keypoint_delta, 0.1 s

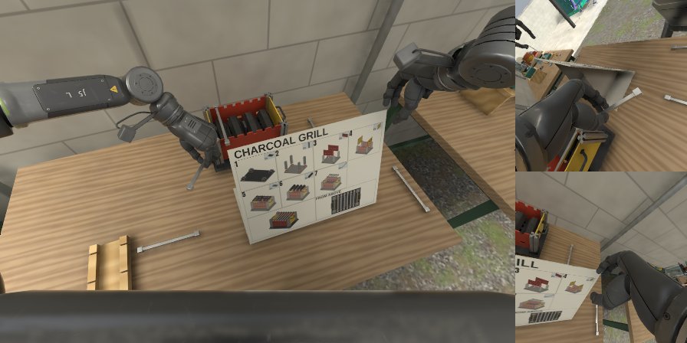R 299 353 379, 0 100 0, 9 0 100, 40, tips 15 19 124, 24 75 126, 6 74 125, -10 40 66, -22 39 60. L -141 497 341, 0 100 -1, -95 0 30, 4, tips 15 -36 124, 24 -55 126, 6 -55 126, -10 -43 56, -22 -41 51. Base. Head 0 58. Camera 1457, 0 85 53, 100 0 0

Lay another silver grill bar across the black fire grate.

R500500500500500496501500505t500500500i500500500m500500500r500500499l500500500 L525475548503499497496499506t501490497i499504498m500504498r500500500l501500501 B500500500
